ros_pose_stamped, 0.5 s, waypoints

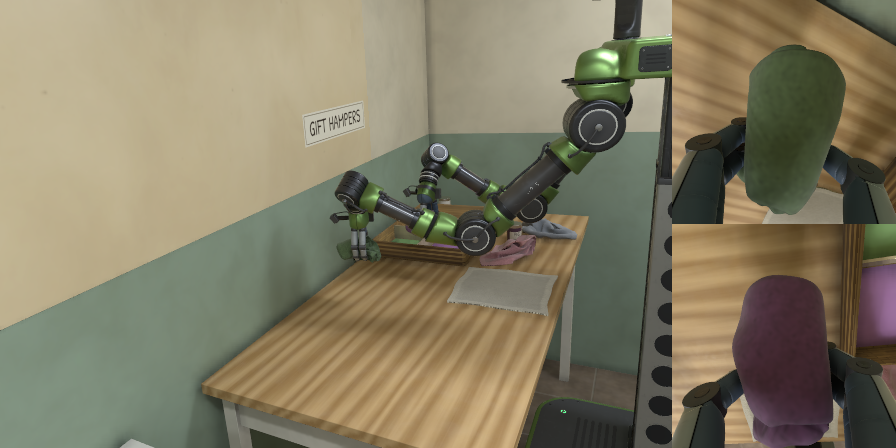R 571 24 952, 0 5 -100, -3 -100 -5, 24, tips 0 -21 145, 12 20 146, -12 21 146. L 678 290 950, 3 -7 -100, 29 -95 7, 25, tips 0 21 145, 12 -21 147, -12 -21 146. Base. Camera -18 1600 1500, 49 -82 -29, -87 -49 -8
right_pose: {position: {x: 0.5712, y: 0.0240, z: 0.9518}, orientation: {x: -1.000, y: 0.014, z: 0.001, w: 0.026}}
right_gripper: {position: 0.0243}
right_thumb: {thumb_x: 0.0000, thumb_y: -0.0207, thumb_z: 0.1449}
right_index: {index_x: 0.0115, index_y: 0.0203, index_z: 0.1464}
right_middle: {middle_x: -0.0115, middle_y: 0.0210, middle_z: 0.1461}
left_pose: {position: {x: 0.6778, y: 0.2904, z: 0.9499}, orientation: {x: 0.989, y: 0.146, z: 0.008, w: 0.036}}
left_gripper: {position: 0.0248}
left_thumb: {thumb_x: 0.0000, thumb_y: 0.0209, thumb_z: 0.1451}
left_index: {index_x: 0.0115, index_y: -0.0213, index_z: 0.1470}
left_middle: {middle_x: -0.0115, middle_y: -0.0207, middle_z: 0.1462}
base: {forward: 0.0000, left: 0.0000, turn_left: 0.000}

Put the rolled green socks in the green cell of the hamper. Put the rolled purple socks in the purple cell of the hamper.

right_pose: {position: {x: 0.5710, y: 0.0240, z: 0.9521}, orientation: {x: -1.000, y: 0.014, z: 0.001, w: 0.026}}
right_gripper: {position: 0.0233}
right_thumb: {thumb_x: 0.0000, thumb_y: -0.0204, thumb_z: 0.1447}
right_index: {index_x: 0.0115, index_y: 0.0197, index_z: 0.1463}
right_middle: {middle_x: -0.0115, middle_y: 0.0208, middle_z: 0.1460}
left_pose: {position: {x: 0.6775, y: 0.2904, z: 0.9502}, orientation: {x: 0.989, y: 0.146, z: 0.008, w: 0.036}}
left_gripper: {position: 0.0233}
left_thumb: {thumb_x: 0.0000, thumb_y: 0.0200, thumb_z: 0.1449}
left_index: {index_x: 0.0115, index_y: -0.0201, index_z: 0.1468}
left_middle: {middle_x: -0.0115, middle_y: -0.0200, middle_z: 0.1461}
base: {forward: 0.0023, left: -0.0205, turn_left: 0.000}
